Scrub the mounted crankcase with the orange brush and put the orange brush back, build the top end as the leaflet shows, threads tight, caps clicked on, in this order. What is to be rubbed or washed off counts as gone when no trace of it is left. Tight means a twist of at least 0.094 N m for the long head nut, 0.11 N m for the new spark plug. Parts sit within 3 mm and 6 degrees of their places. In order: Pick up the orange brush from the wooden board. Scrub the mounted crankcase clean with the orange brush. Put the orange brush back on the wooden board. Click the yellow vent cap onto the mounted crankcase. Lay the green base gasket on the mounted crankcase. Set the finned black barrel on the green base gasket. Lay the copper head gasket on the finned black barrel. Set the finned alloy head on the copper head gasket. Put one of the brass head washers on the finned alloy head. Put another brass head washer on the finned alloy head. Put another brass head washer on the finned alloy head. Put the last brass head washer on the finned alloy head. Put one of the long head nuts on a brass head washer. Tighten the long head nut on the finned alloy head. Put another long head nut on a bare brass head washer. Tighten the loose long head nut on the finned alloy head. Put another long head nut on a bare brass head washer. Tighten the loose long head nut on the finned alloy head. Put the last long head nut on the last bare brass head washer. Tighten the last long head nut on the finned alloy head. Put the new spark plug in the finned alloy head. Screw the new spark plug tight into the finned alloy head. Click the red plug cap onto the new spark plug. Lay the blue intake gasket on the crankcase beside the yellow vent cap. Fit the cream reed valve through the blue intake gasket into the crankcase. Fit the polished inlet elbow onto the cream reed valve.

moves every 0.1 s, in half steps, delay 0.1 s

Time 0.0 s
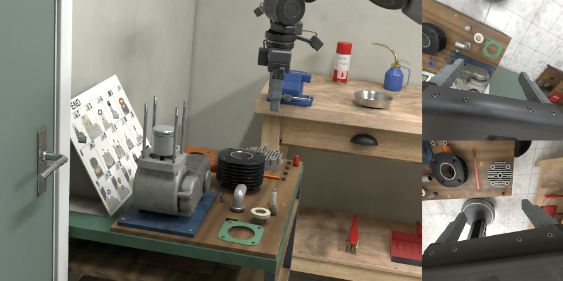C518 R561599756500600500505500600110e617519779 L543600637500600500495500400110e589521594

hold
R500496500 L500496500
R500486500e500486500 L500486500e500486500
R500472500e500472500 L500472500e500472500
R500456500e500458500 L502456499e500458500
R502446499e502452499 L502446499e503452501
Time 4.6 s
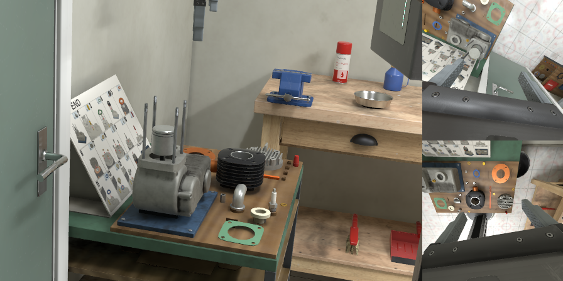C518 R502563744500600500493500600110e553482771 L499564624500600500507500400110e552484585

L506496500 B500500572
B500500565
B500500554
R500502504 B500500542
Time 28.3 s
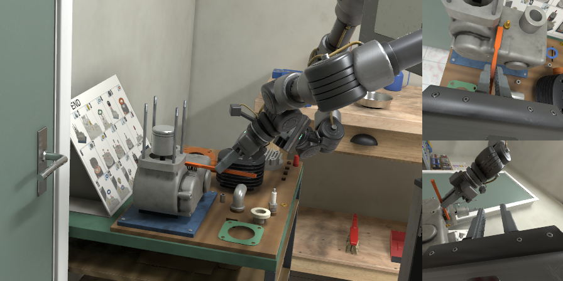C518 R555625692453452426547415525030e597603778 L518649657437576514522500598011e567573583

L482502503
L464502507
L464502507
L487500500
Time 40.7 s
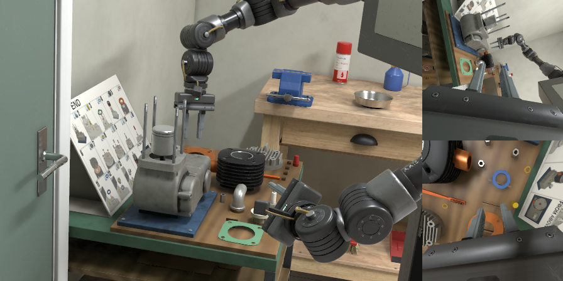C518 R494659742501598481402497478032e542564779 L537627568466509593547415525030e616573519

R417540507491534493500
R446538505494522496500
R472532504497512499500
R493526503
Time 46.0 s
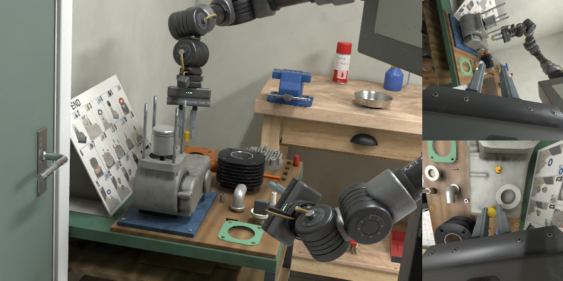C518 R494639685501597476400500495015e523560752 L537627568466509594547415525030e616573519

R478500423
R485506448
R493516475
R496520491
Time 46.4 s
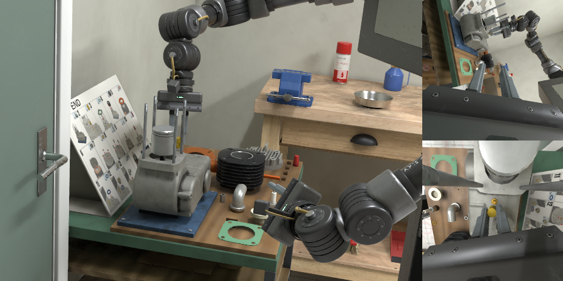C518 R489639668501597476400500495015e518560735 L537627568466509594547415525030e616573519

R500520500
R500512500
hold
hold
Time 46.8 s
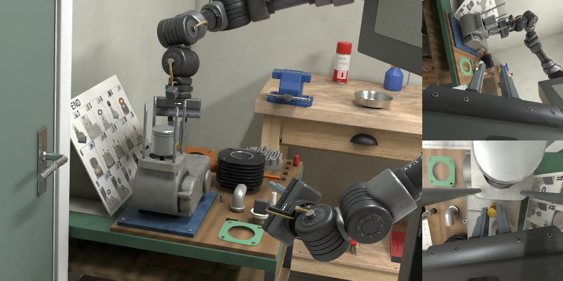C518 R489642668501597476400500495015e519561734 L537627568466509594547415525030e616573519

R502500499
hold
hold
R499510503
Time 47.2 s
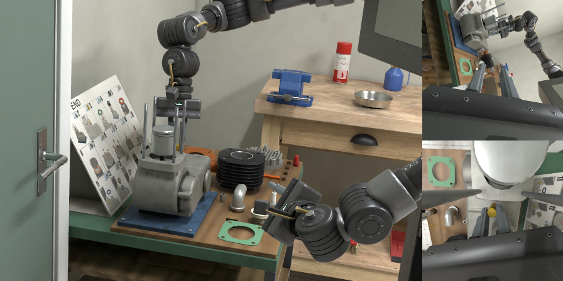C518 R489642668501597476400500495015e519561734 L537627568466509594547415525030e616573519

R499520503
R499526503
R500526500
R500524500
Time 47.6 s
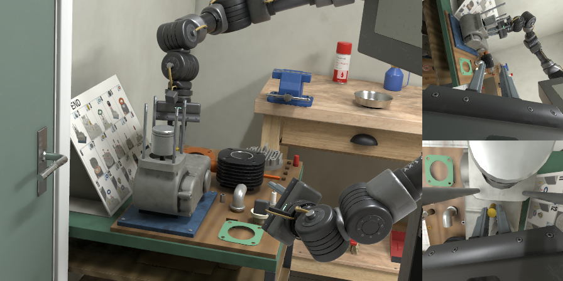C518 R489646668501597476400500495015e519563734 L537627568466509594547415525030e616573519

R500522500
R500516500
R501514502
hold
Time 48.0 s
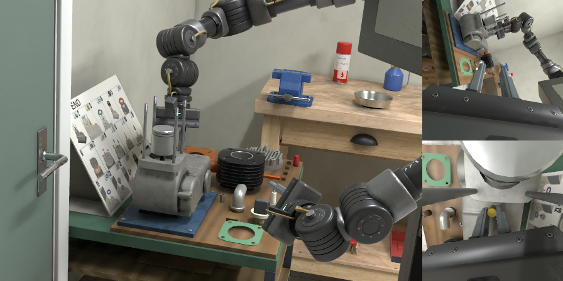C518 R489649668501597476400500495015e520565733 L537627568466509594547416525030e616573519

hold
R501510502
R501506502
R501500502
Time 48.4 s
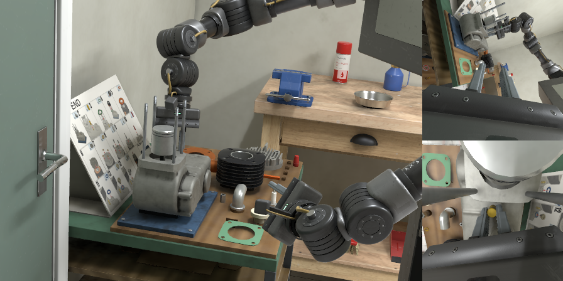C518 R489649668501597476400500495015e520565733 L537627568466509594547416525030e616573519

R501496502
R501494502
hold
hold
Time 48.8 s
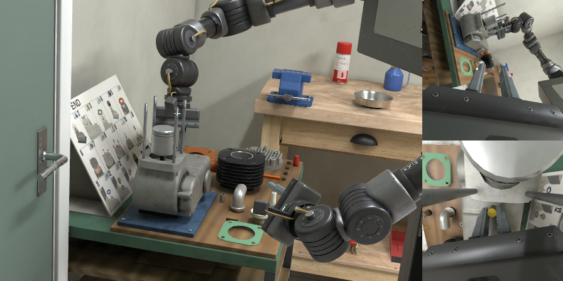C518 R489649668501597476400500495015e519564733 L536627568466509594547415525030e616573519

R500494500500500500511
hold
hold
hold
R501496502
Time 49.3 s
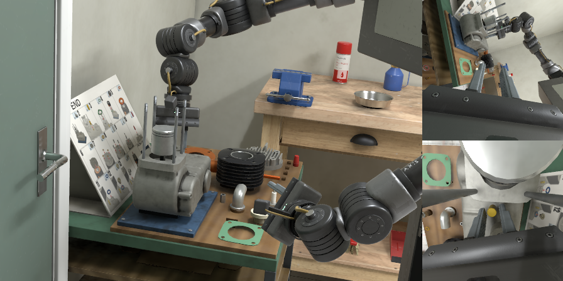C518 R489648668501597476400500495026e519564733 L537627568466509594547415525030e616573519

R501480502
R501456504500502500540
R509432518504504499540
R523426528506506500540e487440533
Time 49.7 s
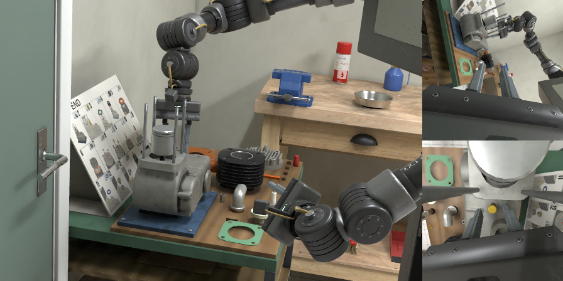C518 R489641669501597477400500496055e519561736 L536627568466509594547415525030e616573519

R553450516511510500540e487440522
R583484494513512500540e486452497
R605510473514512497526e487472471
R606518463514512497500e486480452
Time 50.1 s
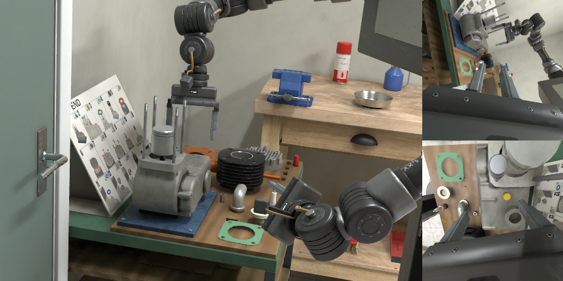C518 R503635669499599484400500504110e516551737 L537627569466509594547416525030e616573519

R601526456514510497500e487488430
R589534454514510497500e492504415
R577546448514512497500e497514401
R564556442513512500500e504520390
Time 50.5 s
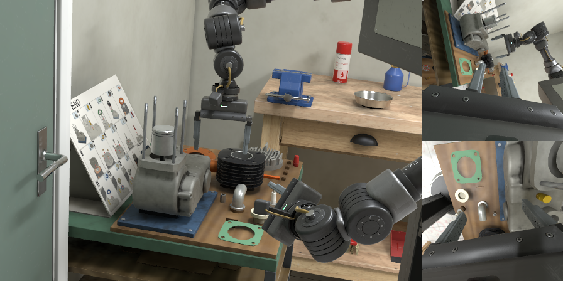C518 R520641660500600493401501511110e514551721 L537627568466509594547415525030e616573519

R548568435513512500500e513532382
R537574427513512500500
R530580425513512500500
R527582424513510500500
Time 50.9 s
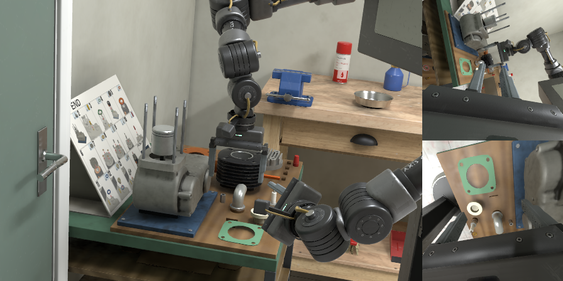C518 R528656647500600502402500519110e519559699 L537627568466509594547415525030e616573519

R522576434511510500500
R518568446508508499500
R511554466504506500500
R504540483
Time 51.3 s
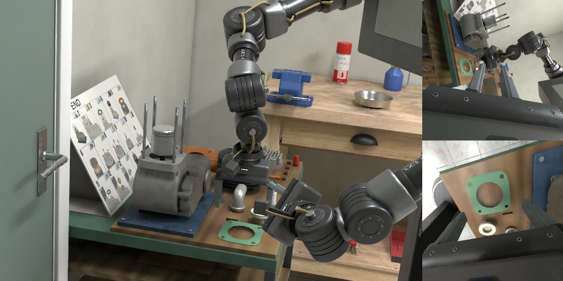C518 R532669636501600509403499525110e528569682 L537627568466509594547415525030e616573519

R500526496
R498516501
R500508500
hold
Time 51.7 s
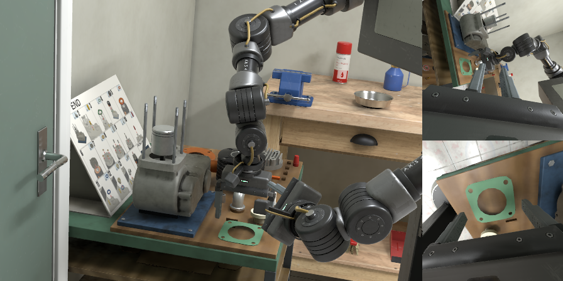C518 R532673635501600508403499525110e530571680 L537627568466509594547415525030e616573519

hold
hold
hold
R499514503502500499500
R499528503
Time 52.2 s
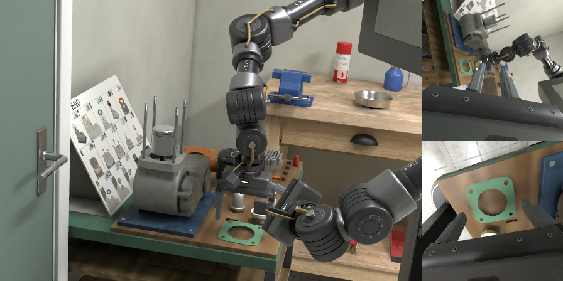C518 R532673635501600508403498525110e531572680 L537627568466509594547415525030e616573519

R500536500
R500532500
R500524500
R500514500
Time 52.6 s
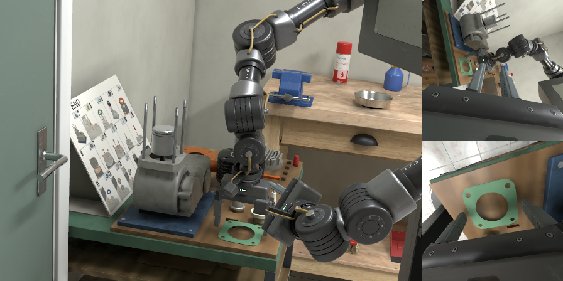C518 R532680635501600509403499525110e534575678 L537627568466509594547415525030e616573519

hold
R501502502
hold
R500500500500500500480
R500500500
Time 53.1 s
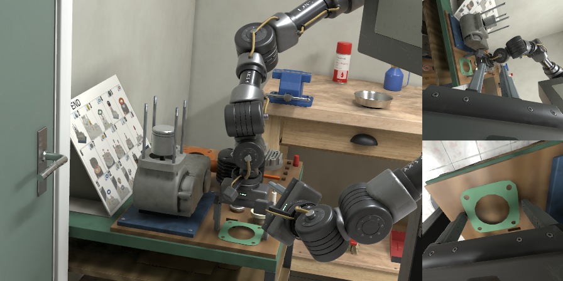C518 R532681635501600509403499525110e534576678 L537627568466509594547415525030e616573519

hold
hold
hold
hold
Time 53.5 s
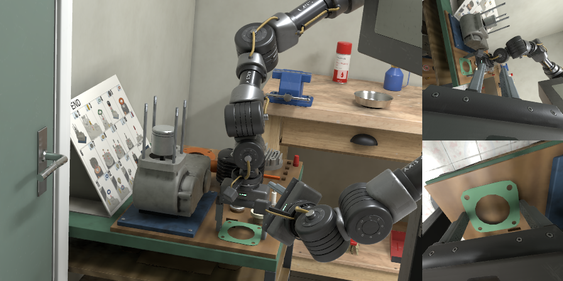C518 R532681635501600509403499525099e534576678 L537627568466509594547415525030e616573519

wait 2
R500486500
R498470501
R494444502e472460511
R489424504
R478402508500498500500
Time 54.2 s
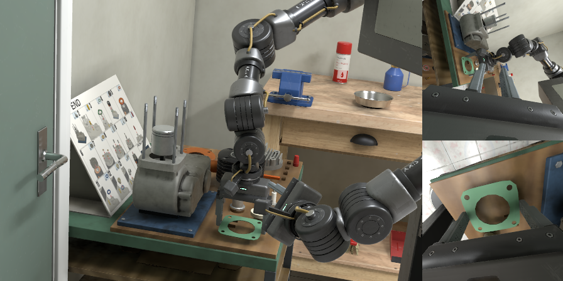C518 R531674635501600509403498525099e530570680 L537627568466509594547415525030e616573519

R470394511
R464388511497498499500e455414528
R464386511e458400524
R464386511497500499500e464386518
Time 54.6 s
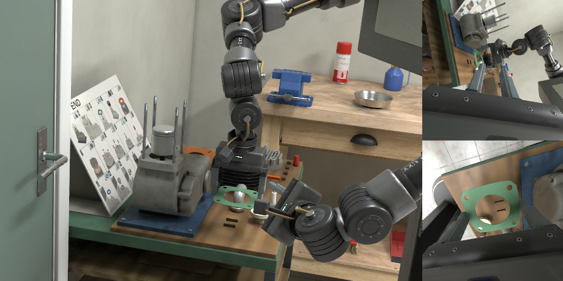C518 R525653637500600508403499524099e521554686 L537627568466509594547415525030e616573519

R466386511497500499500e472382517
R464386511e480386520
R464386511498498501500e485392523
R464386511e493390522
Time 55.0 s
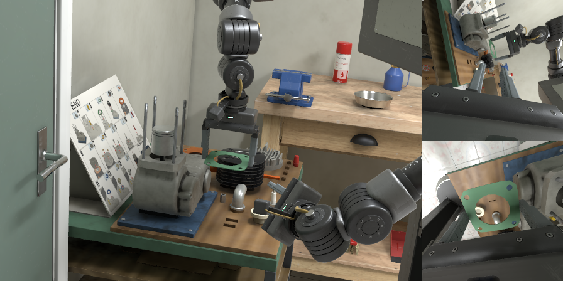C518 R519631639500600506403499524099e516532690 L537627568466509594547415525030e616573519

R464386511497500499500e497400527
R464388511497500499500e500410530
R462390512e507410525
R452404516498498501500e511416524
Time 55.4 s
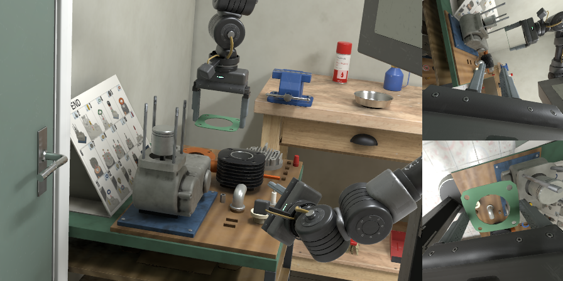C518 R512612641500600504403499523099e516518694 L537627568466509594547415525030e616573519

R441420518498498501500e510436522
R424446524496498500500e504464522
R409468530
R405490531
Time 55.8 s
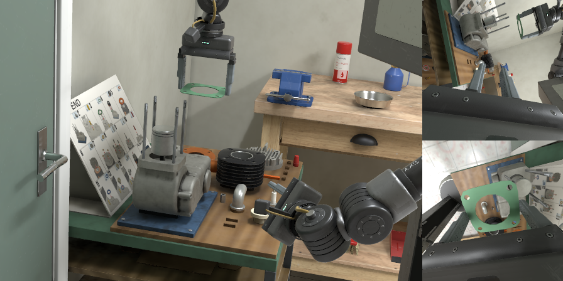C518 R502596644500600502402500522099e518505698 L537627568466509594547415525030e616573519

R409502530498500501500
R431512521
R452516514499500503500
R477520507
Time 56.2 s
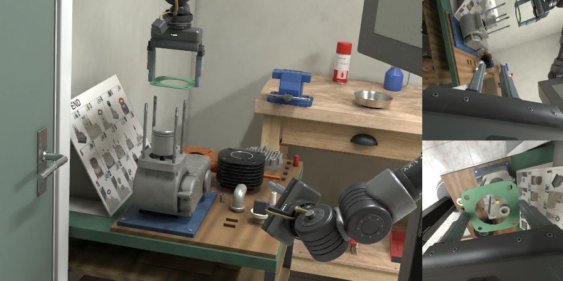C518 R485595650501600501402501522099e517507698 L536627568466509593547415525030e616573519

R491520504
R501518502
R501512502
hold
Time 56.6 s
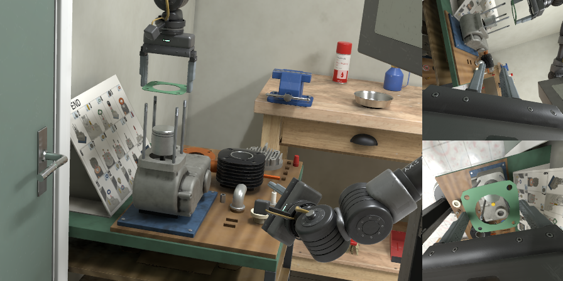C518 R482599651500600501402500522099e517510698 L537627568466509594547415525030e616573519

hold
hold
R502506499
R501512497
R501524497499500498500
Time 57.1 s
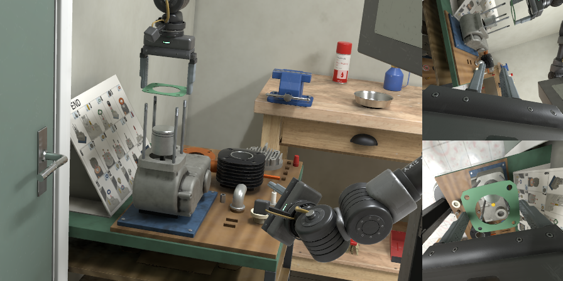C518 R482600651500600501402500522099e516511698 L537627568466509594547415525030e616573519

R499530498
R500532500
R500532500
R502542499
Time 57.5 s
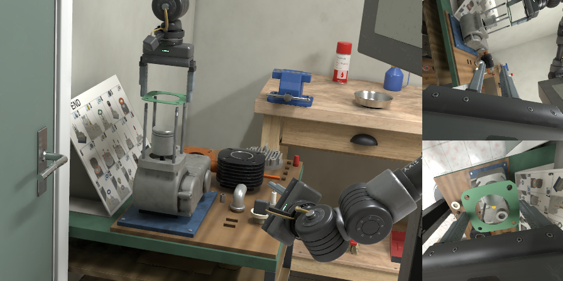C518 R482606650501600500402501522099e516515697 L537627568466509594547415525030e616573519

R502552499
R500562500
R500566500
R500568500
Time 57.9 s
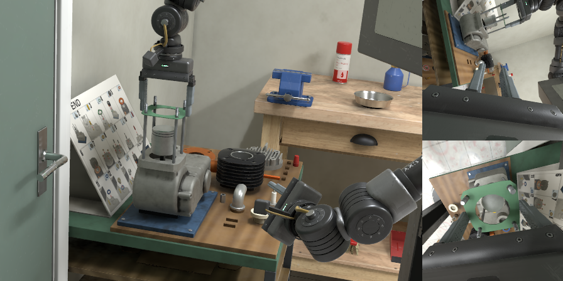C518 R482617650501600500402501522099e515523695 L537627568466509594547415525030e616573519

R500568500
R500568500
R500568500
R500562500
